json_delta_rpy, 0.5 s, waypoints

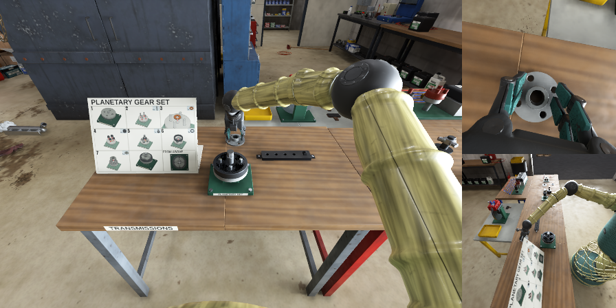R 955 165 883, 38 2 -93, 6 -100 0, 58. Base. Camera 134 17 1449, 75 16 -64, 20 -98 0

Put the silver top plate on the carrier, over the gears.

{"arm": {"position": {"x": 0.1, "y": 0.0, "z": -2.1}, "grip": 0.17}, "base": {"forward": 0.2, "left": 0.0, "turn_left": 0.0}}
